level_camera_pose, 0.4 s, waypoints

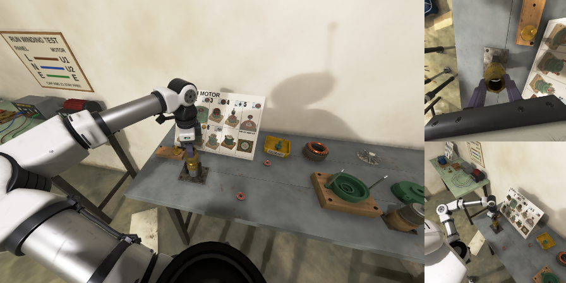R -83 380 384, 0 100 0, -13 0 99, 38. Base. Camera 530, 0 66 75, 100 0 0
R479595346500600500487500599038 B500500500

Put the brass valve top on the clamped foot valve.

R479597346500600500487500599000
